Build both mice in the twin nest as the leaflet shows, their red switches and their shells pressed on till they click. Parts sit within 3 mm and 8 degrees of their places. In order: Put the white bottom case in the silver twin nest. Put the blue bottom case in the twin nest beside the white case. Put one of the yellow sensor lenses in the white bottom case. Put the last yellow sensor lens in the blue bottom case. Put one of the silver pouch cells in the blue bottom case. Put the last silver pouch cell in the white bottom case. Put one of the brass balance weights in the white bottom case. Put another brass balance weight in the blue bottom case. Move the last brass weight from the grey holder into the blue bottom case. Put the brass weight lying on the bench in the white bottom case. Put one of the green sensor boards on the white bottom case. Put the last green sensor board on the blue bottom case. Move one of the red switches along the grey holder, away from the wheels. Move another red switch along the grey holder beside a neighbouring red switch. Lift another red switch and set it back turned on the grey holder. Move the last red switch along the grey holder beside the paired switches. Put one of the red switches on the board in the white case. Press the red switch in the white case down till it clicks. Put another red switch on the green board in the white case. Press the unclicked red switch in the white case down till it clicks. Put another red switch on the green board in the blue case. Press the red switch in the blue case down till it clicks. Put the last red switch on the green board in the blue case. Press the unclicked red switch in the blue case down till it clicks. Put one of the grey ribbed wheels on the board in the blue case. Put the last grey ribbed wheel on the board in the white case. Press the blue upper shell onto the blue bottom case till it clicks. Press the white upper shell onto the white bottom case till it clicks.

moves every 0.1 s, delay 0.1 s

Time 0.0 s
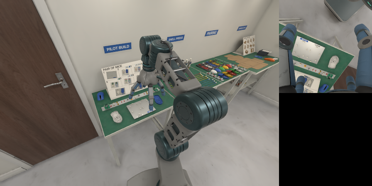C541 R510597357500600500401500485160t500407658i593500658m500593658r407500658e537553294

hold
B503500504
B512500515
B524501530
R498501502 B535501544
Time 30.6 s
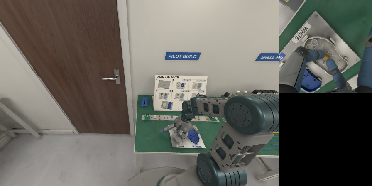C541 R567669341500600500502500600013t500484657i623500640m500516657r377500640e572553290

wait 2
R500498500
R500496500t500504500m500495500
R500495500
R500495500t500504500m500495500
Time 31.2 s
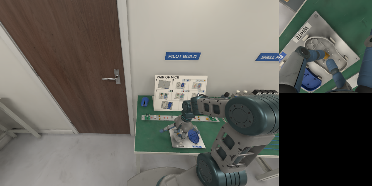C541 R567668341500600500502500600009t500486657i624500639m500514658r376500639e572553289

R500495500t500505500m500495500
R500495500m500495500
Rt500505500m500495500
Rt500502499m500497498
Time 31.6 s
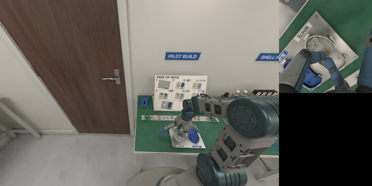C541 R567666341500600500502500600000t500491657i624500639m500509658r376500639e572553287

Rt500504498i498500502m500493497r502500502
Rt500504498i496500504r504500504
Ri495500504r505500504
R500502500i496500503r504500503
R500504500i497500503r503500503
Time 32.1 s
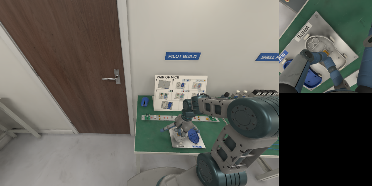C541 R567666341500600500502500600000t500492657i620500642m500507658r380500642e572553287

R500505500i494500504r506500504
R500504501t500503498i494500504m500495497r506500504
Ri497500502r503500502
R500501501t500504498i497500502m500494497r503500502
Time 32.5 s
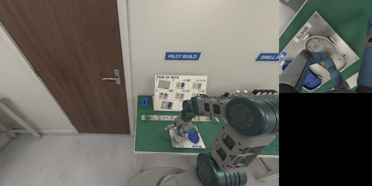C541 R567667341500600500502500600000t500492658i614500646m500507658r386500646e572553289

R500501501i497500502r503500502
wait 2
R500498500i498500501r502500501
R500496500i499500501r501500501
R500494499t500501499i503500498m500498498r497500498
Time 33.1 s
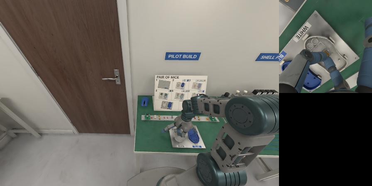C541 R567667341500600500502500600000t500492657i610500649m500507658r390500649e572553289

R500494499t500494500i509500494m500506499r491500494
R500496499t500490500i512500491m500511500r488500491
Ri511500491m500510500r489500491
hold
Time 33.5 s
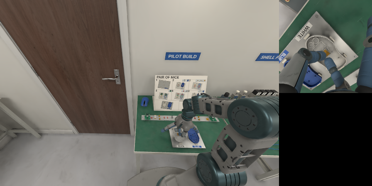C541 R567665341500600500502500600006t500487657i617500644m500512657r383500644e572553287

Rt500498500
hold
hold
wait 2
R507492503
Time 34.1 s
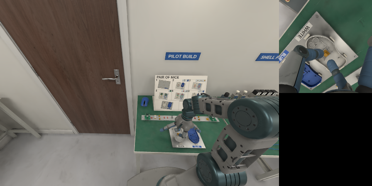C541 R567665341500600500502500600018t500482657i624500638m500518657r376500638e572553287

R516485507
R529487513500501500500
R541493520e512505511
R548498524
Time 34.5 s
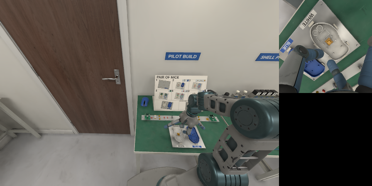C541 R576660345500600500503500600018t500482657i624500638m500518657r376500638e574553286

R551500524
R551500525
R552500525
R552500524
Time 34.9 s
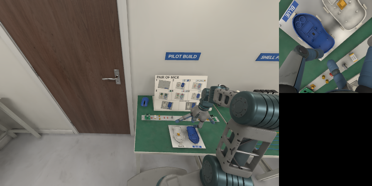C541 R597660356499600499503501600018t500482657i624500638m500518657r376500638e581556295

R551501524501501499500
R550500525
R550500525
R545502523
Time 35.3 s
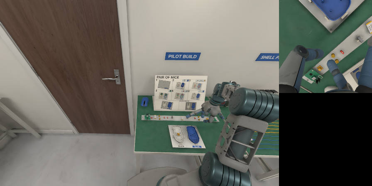C541 R619660366499600500504500600018t500482657i624500638m500518657r376500638e590563306

R539504520
R528506514
R517508509
R508506505
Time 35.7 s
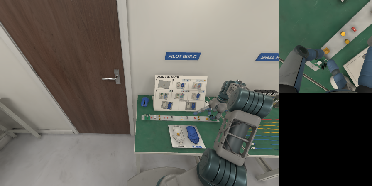C541 R634662373499600500504500600018t500482657i624500638m500518657r376500638e598571315

hold
hold
hold
R496510500500505500500e501504500
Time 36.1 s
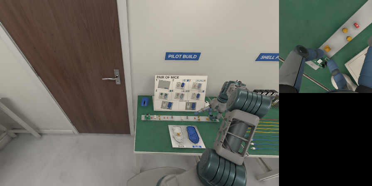C541 R636663374500600500504500600018t500482657i624500638m500518657r376500638e599572317

R493520500500509500500
R495521500500507500500
R498515501
R500508500
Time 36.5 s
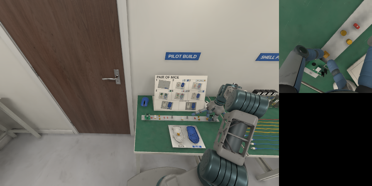C541 R634670374500600500513500599018t500482657i624500638m500518657r376500638e600574318

hold
hold
R499500500
Rt500505500m500495500
hold
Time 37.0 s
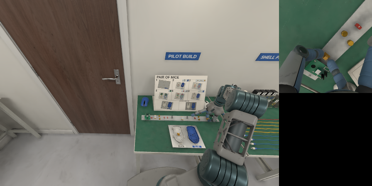C541 R634671374500600500513500599018t500482657i624500638m500518657r376500638e600575318

Rt500505500m500495500
Rt500505500m500495500
Rt500505500m500495500
Rt500501499m500498499
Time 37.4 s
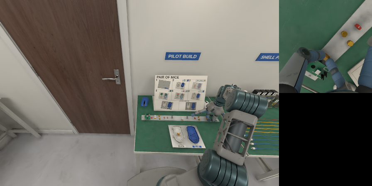C541 R634671374500600500513500599007t500487658i624500638m500513658r376500638e600575319

Ri498500502r502500502
Ri497500503r503500503
Ri497500503r503500503
Ri497500502r503500502
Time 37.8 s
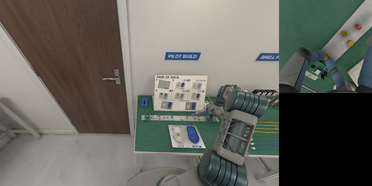C541 R634671374500600500513500599007t500487657i622500639m500513658r378500639e600575318

hold
R500498500
R500489500
R498479498
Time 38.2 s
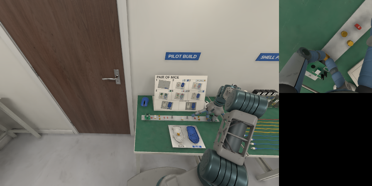C541 R634671374500600500513500599007t500487657i619500642m500513658r381500642e600575318

R490475492
R480477485500499500500
R471484477499498500500
R464492471499498500500
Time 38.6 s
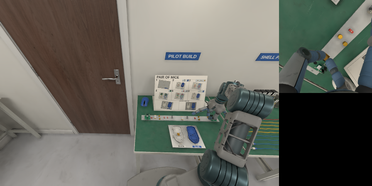C541 R630662371500600501512499599007t500487657i619500642m500513658r381500642e596568313

R460497469500498501500
R458499467500498501500
R458500467499497501500
R459500468e484488468
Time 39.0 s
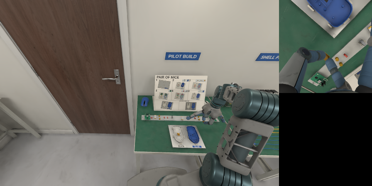C541 R613660358501600501509499600007t500487657i619500642m500513658r381500642e587559300

R461501470499498501500
R465503472500498501500
R472507479
R480511484499499501500
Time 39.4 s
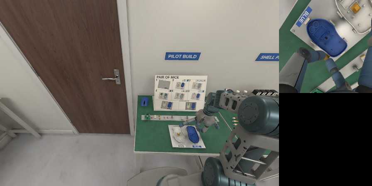C541 R597660345501600501506499600007t500487657i619500642m500513658r381500642e580554287

R489514491
R496516497
R499511500
hold
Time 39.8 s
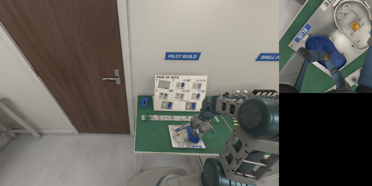C541 R591666340500600500505500600007t500487657i619500642m500513658r381500642e579554287

hold
hold
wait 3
R500500500500499500500
R500501500
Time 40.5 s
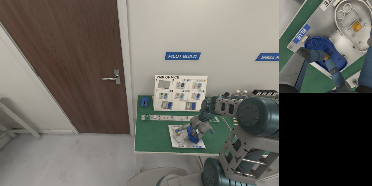C541 R591667340500600500505500600007t500487657i619500642m500513658r381500642e579554287

R500502500
R500502500
R500502500
R500502500
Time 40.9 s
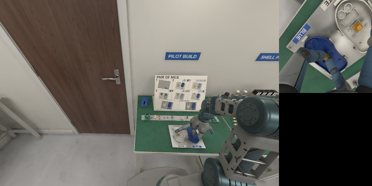C541 R591668340500600500504500600007t500487657i619500642m500513658r381500642e580555288

R500502500
R500502500
hold
hold
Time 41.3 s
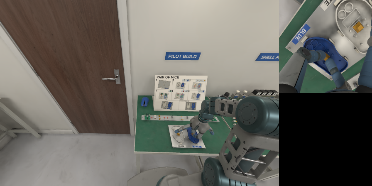C541 R591669340500600500504500600007t500487657i619500642m500513658r381500642e580555288

hold
hold
Rt500501500m500501500
Rt500498500m500502500
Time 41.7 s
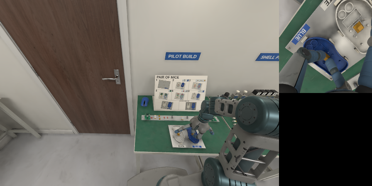C541 R591669340500600500504500600007t500487657i619500642m500513658r381500642e580555289

Rt500497500m500503500
hold
Ri502500499r498500499
Ri503500498r497500498
Ri503500497r497500497
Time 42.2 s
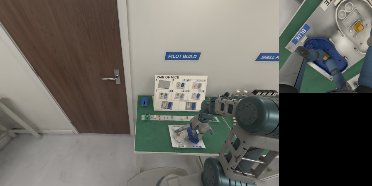C541 R591669340500600500504500600012t500484657i621500641m500516658r379500641e580555289

Ri502500498r498500498
Ri502500498
Rr499500499
R500494501
R500485501
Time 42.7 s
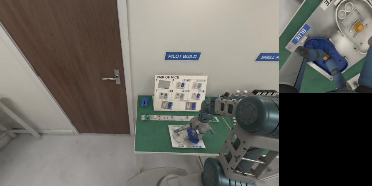C541 R591669340500600500504500600013t500484657i623500638m500516658r377500639e580555289

R499478507r499500500
R497477517500502500500
R494482529500504500500t500496500m500503500
R492489539500505500500
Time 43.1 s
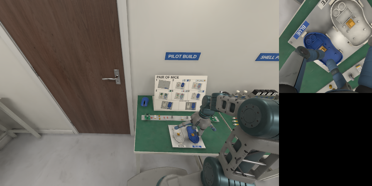C541 R591661344500600500505500600013t500484657i624500638m500516658r376500638e578554286

R491495546500505500500m500503500
R491499548500505500500
R492502544500505499500
R493503538500505499500
